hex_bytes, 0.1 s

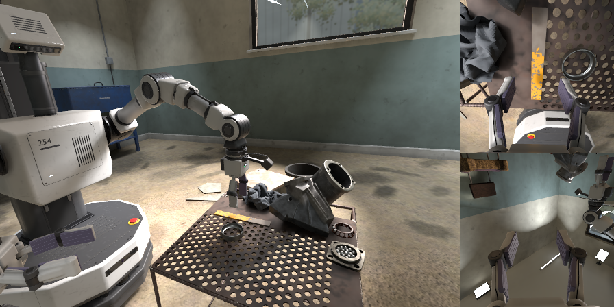R -236 218 269, 96 0 28, -28 0 96, 58. L 7 334 609, 0 100 0, -43 0 -90, 64. Camera 814, -2 30 95, 100 6 0

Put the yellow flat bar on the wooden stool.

83380780780080080065E80580083B80080080055E
